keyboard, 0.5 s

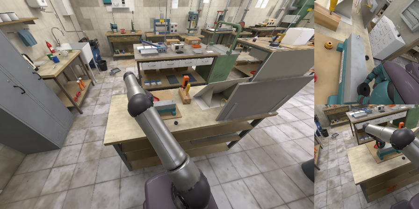R -68 556 594, 0 100 0, 95 0 -31, 15, tips 16 25 124, 16 66 125, 7 44 70, -10 40 62, -21 40 56. Base. Camera 708, 0 69 72, 100 0 0

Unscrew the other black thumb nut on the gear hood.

> w2 q50 x14 thumb -1 -8 3 index -2 8 3 middle 0 0 -3 ring 0 1 -3 little 0 1 -2
